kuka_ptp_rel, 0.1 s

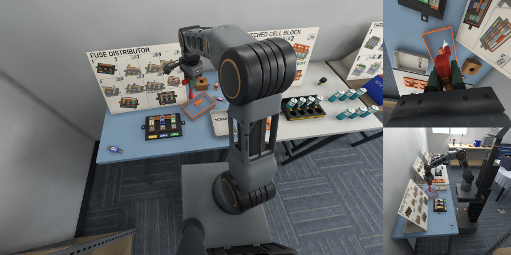R joints -16 22 92 0 66 -106, 513 132 186, -1 0 -100, 85 52 -1, 20. Torso joints 498. Base. Head -4 60. Camera 6 162 649, 50 -3 -87, -7 -100 0

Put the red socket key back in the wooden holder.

PTP_REL {A1 1.83, A2 2.93, A3 -4.43, A4 -0.23, A5 1.58, A6 2.09}
GRIP(1.4)
